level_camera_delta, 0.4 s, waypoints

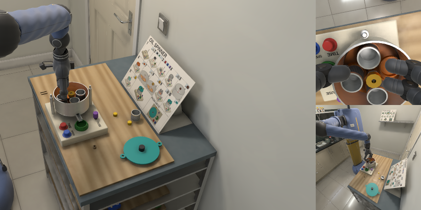R -305 970 1156, -1 100 1, -25 -2 97, 48, tips 0 -37 159, 15 33 160, -15 33 161. Base. Camera 1141, 7 65 75, 99 -11 0

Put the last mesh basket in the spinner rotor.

R649496513499492500498t500502500i500500500m500501499 B500500500
